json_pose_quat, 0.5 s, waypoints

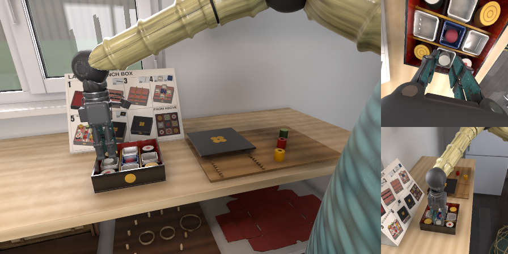R 608 418 78, 0 0 -100, -99 -15 0, 34. Base. Camera 29 233 356, 93 -10 -36, -11 -99 -3
{"arm": {"position": [0.608, 0.418, 0.078], "rotation": [0.001, 0.758, -0.652, 0.002], "gripper": 0.034}, "base": [0.000, 0.000, 0.000]}

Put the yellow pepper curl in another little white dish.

{"arm": {"position": [0.606, 0.367, 0.103], "rotation": [0.002, 0.755, -0.655, 0.001], "gripper": 0.040}}
